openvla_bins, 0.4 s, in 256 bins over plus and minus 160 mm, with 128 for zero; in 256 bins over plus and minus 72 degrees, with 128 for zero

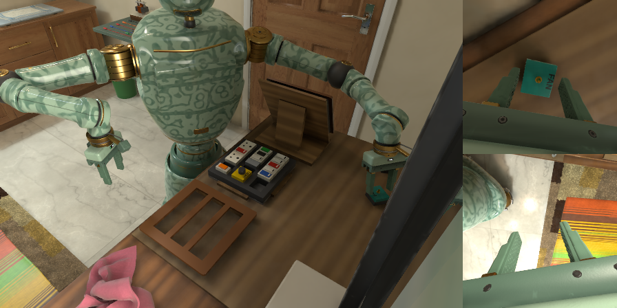R -351 57 922, 1 77 64, -27 62 -74, 57. L 447 103 930, 7 90 42, -97 15 -17, 57. Base. Camera 740, -1 -77 -64

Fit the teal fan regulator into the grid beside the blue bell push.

128 128 128 128 128 128 131 128 137 135 128 128 128 133 128 128 128
